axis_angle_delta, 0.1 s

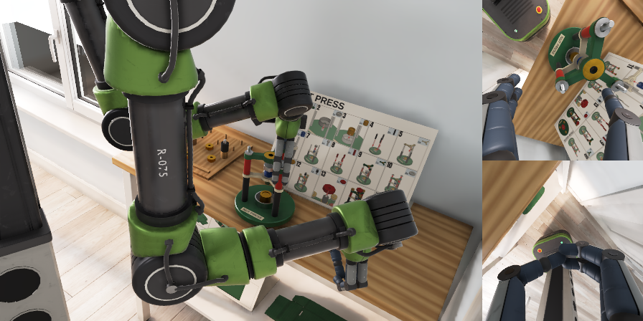R 422 -255 119, 0 0 -100, -28 -96 0, 0, tips 0 -4 128, 12 4 130, -12 5 130. L 495 57 199, 6 6 -100, 64 76 9, 126, tips 0 71 147, 12 -72 147, -12 -71 148. Base. Camera -88 -629 770, 47 70 -55, 85 -52 7

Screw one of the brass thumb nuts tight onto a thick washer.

right position: 0.0 0.0 0.0; thumb: 0.0 0.0 0.0; index: 0.0 0.0 -0.1; middle: 0.0 -0.1 0.0
left gripper: 12.6; thumb: 0.0 0.3 -0.1; index: 0.0 -0.2 -0.1; middle: 0.0 -0.2 -0.1
base: 0.0 0.0 0.0
